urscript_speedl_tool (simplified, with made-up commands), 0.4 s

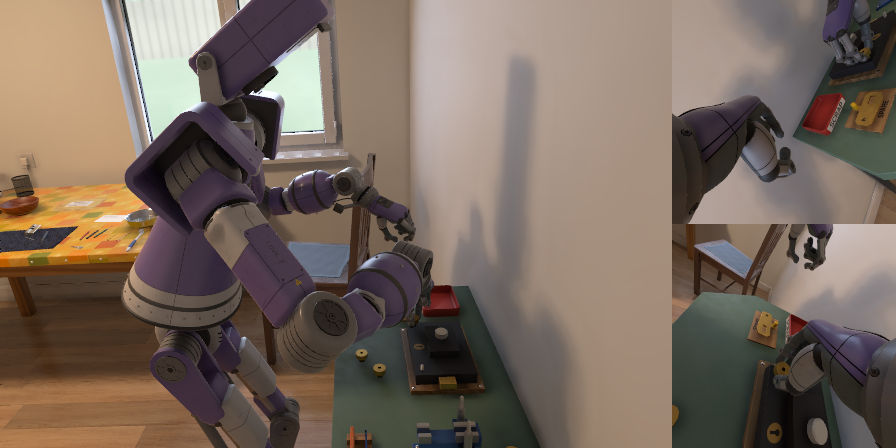R 135 626 934, 0 100 0, 31 0 95, 18, tips 15 31 124, 24 63 125, 6 64 125, -10 43 56. L 146 562 1200, 34 94 4, -77 25 58, 9, tips 17 -30 106, 18 -64 107, 6 -44 74, -10 -40 66. Base. Camera 686, -2 38 92, 100 6 0

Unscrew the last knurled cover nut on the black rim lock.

right: speedl(in_tool([-0.003, 0.000, 0.000, 0.01, -0.02, -1.99]), a=5)
right: rq_move(249)
right: set_thumb([0.000, 0.000, 0.000])
right: set_index([0.000, 0.000, 0.000])
right: set_middle([0.000, 0.000, 0.000])
right: set_ring([0.000, 0.000, 0.000])
left: speedl(in_tool([0.000, 0.000, 0.000, 0.00, 0.00, 0.00]), a=5)
left: rq_move(230)
left: set_thumb([0.000, 0.000, 0.000])
left: set_index([0.000, 0.000, 0.000])
left: set_middle([0.000, 0.000, 0.000])
left: set_ring([0.000, 0.000, 0.000])
set_base([0.000, 0.000, 0.000])
